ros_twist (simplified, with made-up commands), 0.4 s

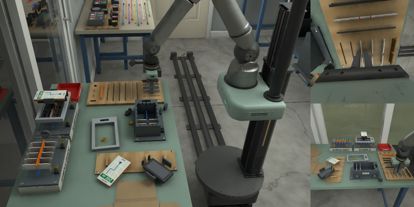R 488 57 876, 0 0 -100, 0 -100 0, 11. Base. Camera 571 1276 1674, -7 -81 -58, -100 8 1

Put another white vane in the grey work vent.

twist: {linear: {x: 0.000, y: 0.000, z: 0.015}, angular: {x: 0.00, y: 0.00, z: 0.00}}
gripper: {position: 0.000}
cmd_vel: {linear: {x: 0.000, y: 0.000}, angular: {z: 0.000}}
